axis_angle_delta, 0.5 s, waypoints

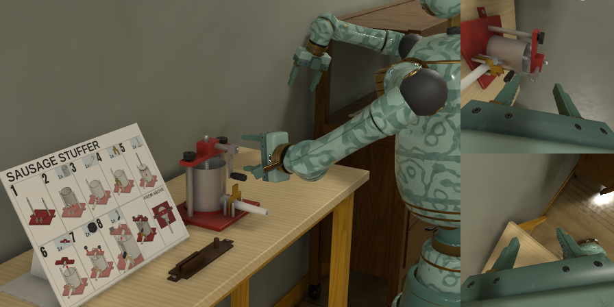R 651 -94 208, 32 11 -94, -43 -87 -25, 71. L 279 531 198, 98 -10 -17, 16 -7 98, 64. Base. Camera -857 1685 727, 69 -66 -31, -69 -72 0

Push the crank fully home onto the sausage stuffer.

done
